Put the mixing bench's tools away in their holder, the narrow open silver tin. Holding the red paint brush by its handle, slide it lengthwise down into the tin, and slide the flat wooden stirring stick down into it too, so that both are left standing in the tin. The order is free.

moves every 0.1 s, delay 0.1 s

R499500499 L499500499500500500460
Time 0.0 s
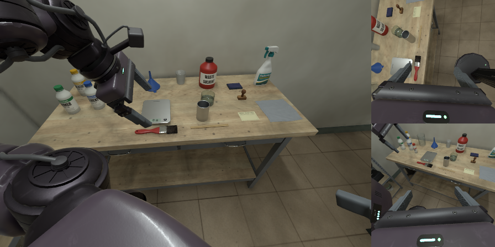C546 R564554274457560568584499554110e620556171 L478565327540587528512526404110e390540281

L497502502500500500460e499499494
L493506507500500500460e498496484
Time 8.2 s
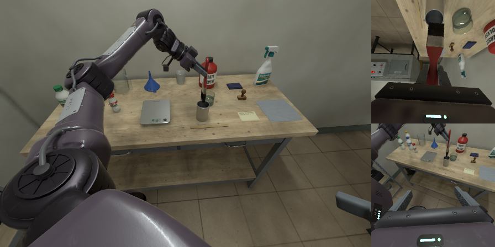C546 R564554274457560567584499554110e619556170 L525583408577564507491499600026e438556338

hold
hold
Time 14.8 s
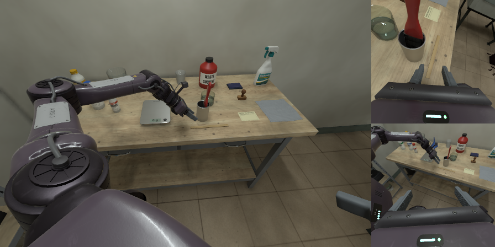C546 R564554274457560567584499554110e620556171 L514633388568573506518492402046e418562328

L502507499506507501500
hold
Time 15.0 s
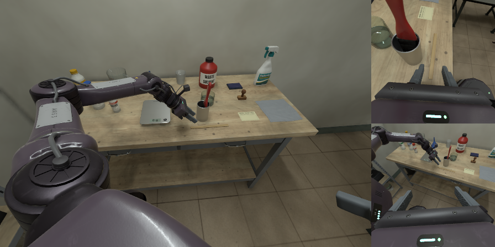C546 R564554274457560567584499554110e620556171 L515635388567574506510499401046e419563329

L499499499501500500500
hold
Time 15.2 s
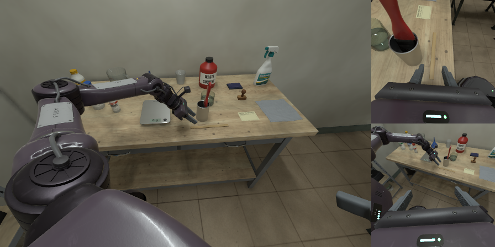C546 R564554274457560567584500554110e620556170 L515636388567574506509500400046e419563328

hold
L503504499
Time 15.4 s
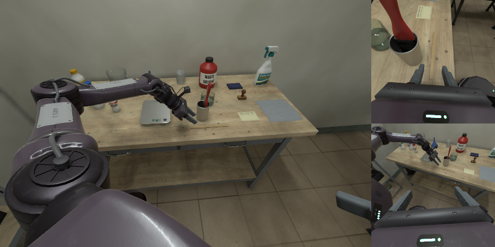C546 R564554274457560567584499554110e620556171 L515635388567574506509500400046e419563328

L506510499
L510518500
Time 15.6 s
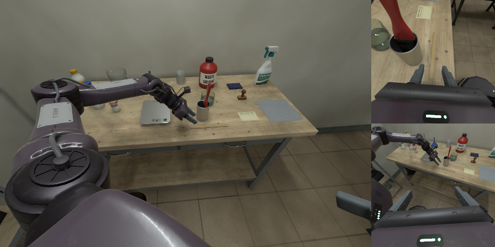C546 R564554274457560568584499554110e620556171 L516637388567574506509500400046e420564329

L513523501
L512523500
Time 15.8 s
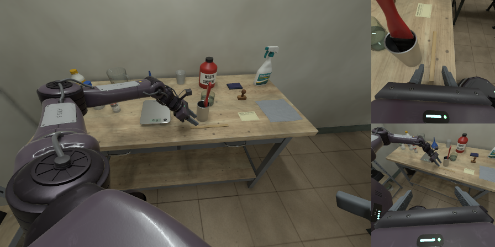C546 R564554274457560567584499554110e620556171 L518641388567574506509500400046e423566331

L510518499
R499499498 L507513499
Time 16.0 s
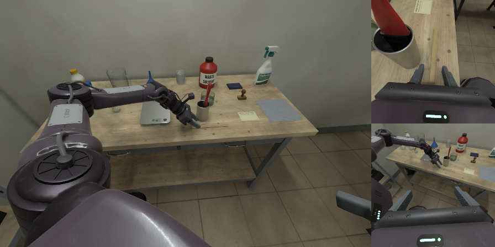C546 R564554274457560567584500554110e619556170 L520647388567574506509500400046e425568332

L505508499
L502504499
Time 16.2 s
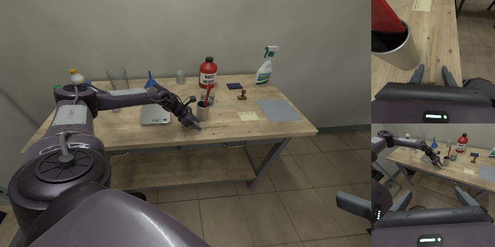C546 R564554274457560567584499554110e620556171 L522649389567574506509500400046e427569332

hold
hold
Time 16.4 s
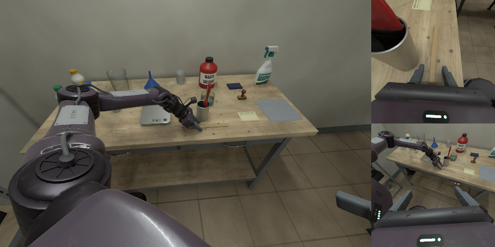C546 R564554274457560567584499554110e620556171 L522650389567574506509500400046e427569333

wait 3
L500498500
hold
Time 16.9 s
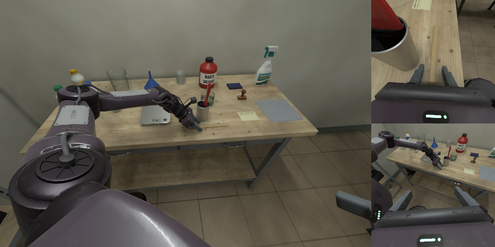C546 R564554274457560567584499554110e620556171 L522650389567574506509500400046e427569333

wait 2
L499499499500500500460
L499499499500500500460
L500499499500500500460
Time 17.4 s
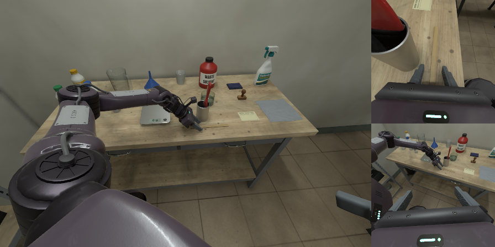C546 R564554274457560567584499554110e620556171 L522650389567574506509500400046e427569333

hold
L500499498500500500470
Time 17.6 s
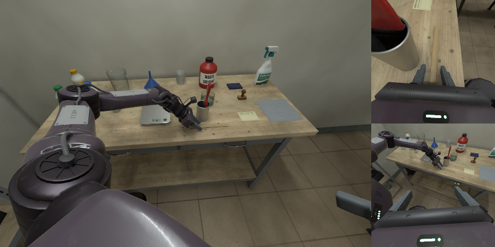C546 R564554274457560567584499554110e620556171 L522650389567574506509500400023e427569333

hold
hold
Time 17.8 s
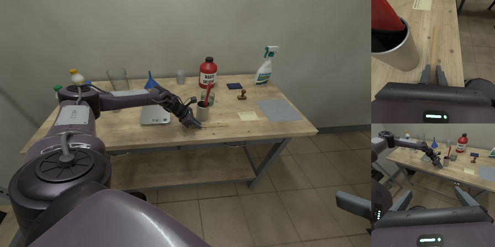C546 R564554274457560567584499554110e620556171 L522650389567574506509500400015e427569333

hold
L500495499
L500487499
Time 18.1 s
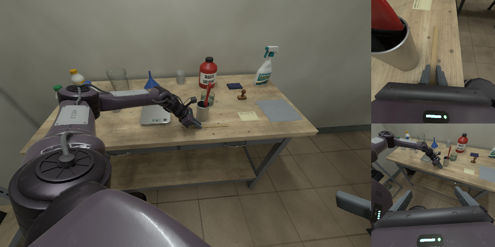C546 R564554274457560567584499554110e620556171 L522650389567574506509500400015e427569333

L500474499
L500459499
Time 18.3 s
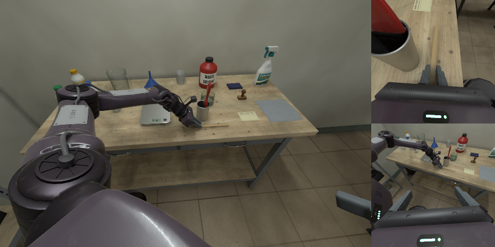C546 R564554274457560567584499554110e620556171 L522648389567574506509500400015e426568332

L500448499
L500440499500500500500
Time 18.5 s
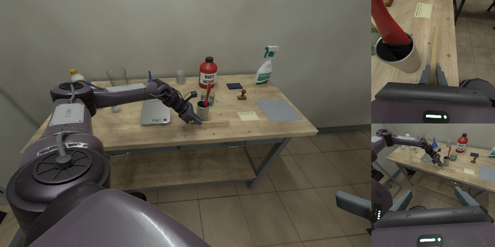C546 R564554274457560567584499554110e620556171 L522636389567574506509500400015e424564331

L500438499498498500500
L500437499495495499500
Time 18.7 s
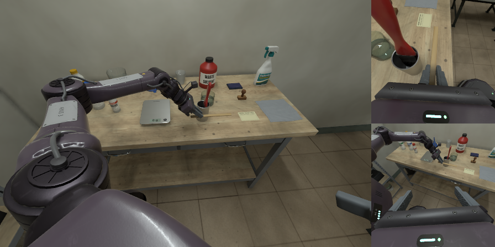C546 R564554274457560567584499554110e620556171 L522623389567574507510500401015e422561331

L499439500491490498500
L498441502486485497500e504488504
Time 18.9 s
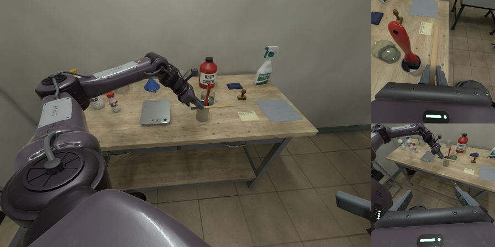C546 R564554274457560567584499554110e620556171 L522613389567573507513497401015e422560331

L497446504481481497500e509487506
L497453505478477496500
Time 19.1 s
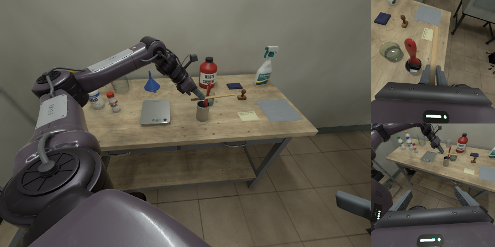C546 R564554274457560567584500554110e620556171 L522597390569572507528483405015e423556332

L496462507476475495500
L494469508475475495500
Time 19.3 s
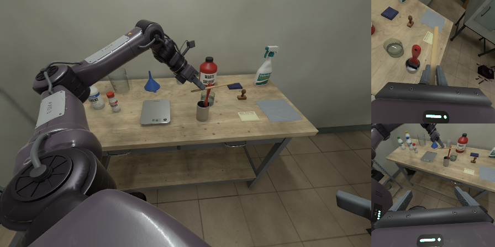C546 R564554274457560567584500554110e620556171 L521587392570571507543466417015e425554332

L493477510475474495500
L493486510474474495500
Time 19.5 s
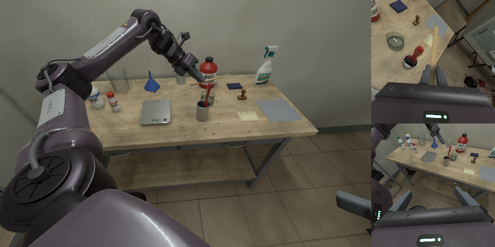C546 R564554274457560567584499554110e620556171 L519581394571570507556449435015e426554333

L493492510474475495500
L493496510473475495500
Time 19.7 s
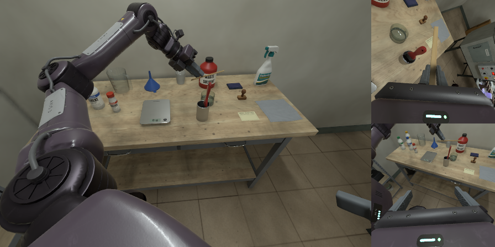C546 R564554274457560567584499554110e620556171 L518579397573569507564436458015e427554334

L493499510473475495500
L493499510473475495500
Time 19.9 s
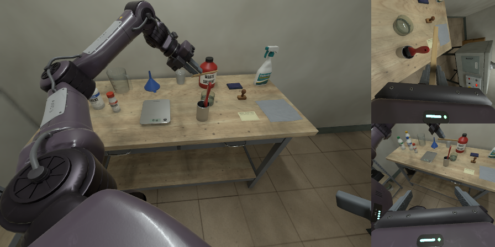C546 R564554274457560567584499554110e620556171 L516578399574567506567427485015e428554334

L493499509473475495500e503497500
L493499509473476495500e503496501
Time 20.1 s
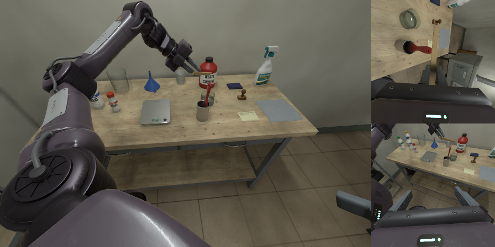C546 R564554274457560567584499554110e620556170 L515579402575566507564425513015e428554334

L494499508473476495500
L496502506472476495500
